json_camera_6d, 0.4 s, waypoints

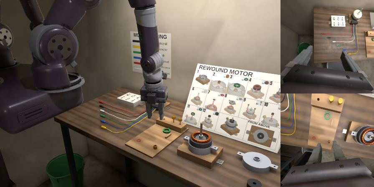R 61 85 918, 9 88 47, 95 7 -31, 37. L -361 -157 1178, 43 67 61, 64 25 -73, 94. Base. Camera 571, -5 -93 -37
{"right": {"position": [0.061, 0.085, 0.918], "rotation": [0.309, -0.477, 0.823, 0.947, 0.071, -0.314], "gripper": 0.037}, "left": {"position": [-0.361, -0.157, 1.178], "rotation": [0.640, -0.700, 0.317, 0.637, 0.253, -0.728], "gripper": 0.094}, "base": [0.000, 0.000, 0.000]}

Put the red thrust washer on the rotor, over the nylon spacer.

{"right": {"position": [-0.007, 0.171, 0.985], "rotation": [0.102, -0.360, 0.927, 0.994, -0.004, -0.111], "gripper": 0.037}, "left": {"position": [-0.361, -0.157, 1.178], "rotation": [0.640, -0.700, 0.317, 0.637, 0.252, -0.729], "gripper": 0.094}, "base": [0.000, 0.000, 0.000]}
